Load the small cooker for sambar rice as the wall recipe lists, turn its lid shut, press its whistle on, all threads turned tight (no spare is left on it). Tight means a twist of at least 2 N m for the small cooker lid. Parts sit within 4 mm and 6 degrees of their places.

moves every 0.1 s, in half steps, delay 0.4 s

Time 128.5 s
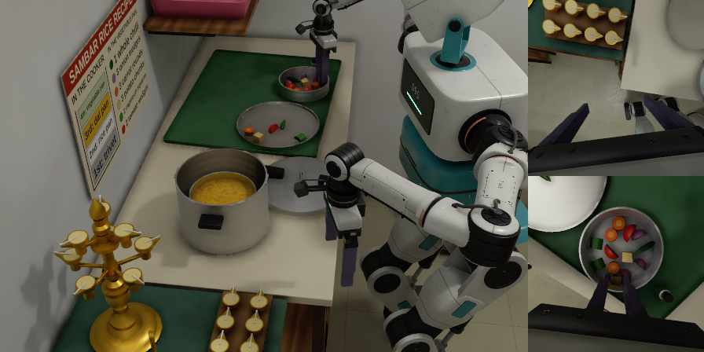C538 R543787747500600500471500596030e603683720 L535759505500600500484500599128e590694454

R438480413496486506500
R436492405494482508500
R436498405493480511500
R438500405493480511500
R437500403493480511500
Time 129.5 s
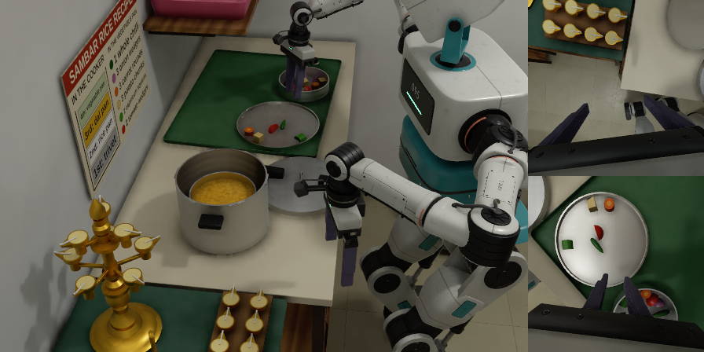C538 R516779708490599491449502586037e595689721 L535759505500600500484500599128e590694454

R438506405492476513500
R439518410492476513500
R448526422493478511500
R466520454494486508500e470526486
R486510483
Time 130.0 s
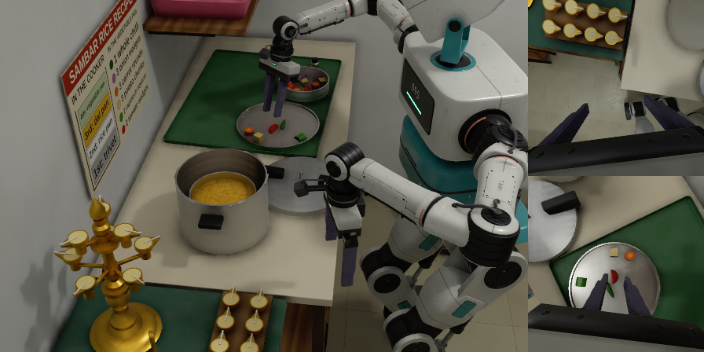C538 R498780681482596480431502572037e582705721 L535759505500600500484500599128e590694454

hold
hold
hold
hold
hold
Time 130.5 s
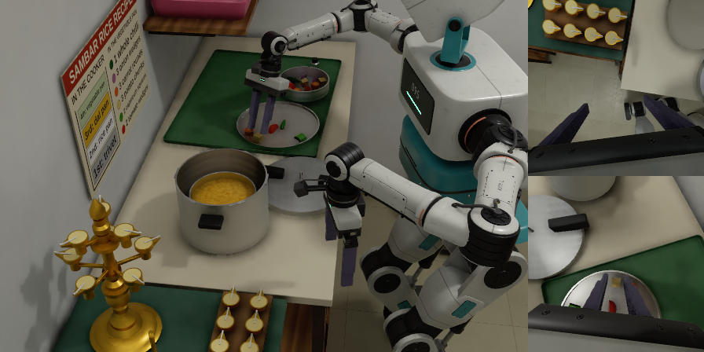C538 R489784667479594473422500562037e571716717 L535759505500600500484500599128e590694454

R503522501500498500497
R503542503
R501542502
R501528502
R500514500500500500497
R500504500
R500500500500500500497
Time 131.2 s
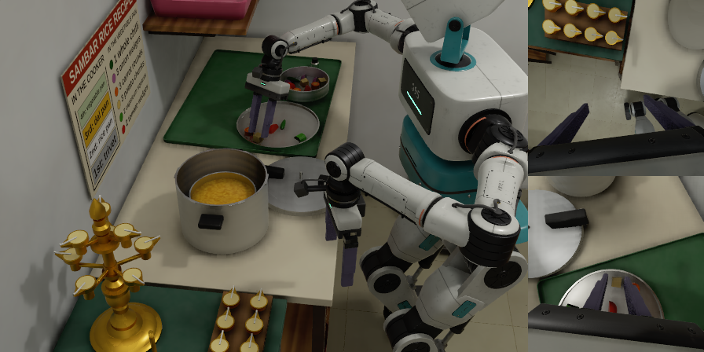C538 R489789667479594473421500562037e571717717 L535759505500600500484500599128e590694454

hold
R500498500500500500497
hold
R500500500500500500497
hold
